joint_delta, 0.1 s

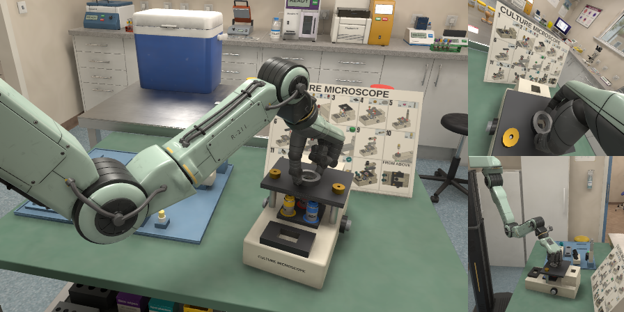R joints 57 30 89 2 -81 -1, 473 -549 166, 2 0 -100, 57 -82 1, 31, tips 18 22 148, 19 90 150, 8 54 76, -14 52 68. Torso joints 743. Camera -233 -367 561, 89 -2 -45, -1 -100 3

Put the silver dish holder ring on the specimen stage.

R500500498500501500485t502508500i501493499m500500500r500500500
